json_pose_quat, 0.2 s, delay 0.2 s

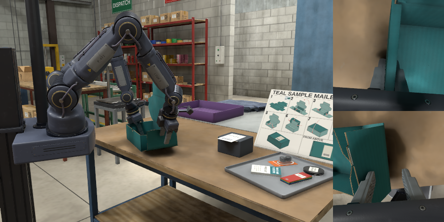R 456 -196 91, -1 47 -88, 2 -88 -47, 44. L 452 150 24, 31 1 -95, 3 -100 0, 9. Base. Camera 22 -1326 443, 36 91 -19, 93 -37 -2
{"right": {"position": [0.456, -0.196, 0.091], "rotation": [0.241, -0.970, -0.013, 0.003], "gripper": 0.044}, "left": {"position": [0.452, 0.150, 0.024], "rotation": [0.003, -0.988, -0.016, -0.157], "gripper": 0.009}, "base": [0.000, 0.000, 0.000]}

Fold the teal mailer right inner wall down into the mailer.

{"right": {"position": [0.457, -0.199, 0.078], "rotation": [0.305, -0.952, -0.017, 0.005], "gripper": 0.084}, "left": {"rotation": [0.002, -0.987, -0.015, -0.158], "gripper": 0.000}}
